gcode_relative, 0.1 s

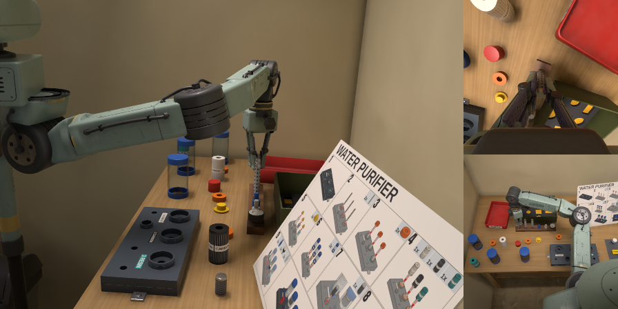R 751 168 95, 0 0 -100, 100 9 0, 14. Base. Camera 437 -935 459, 20 94 -29, 98 -20 4

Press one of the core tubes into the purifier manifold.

G91 G1 X0.0 Y0.0 Z0.0 A0.0 B0.0 C0.0 S6.1
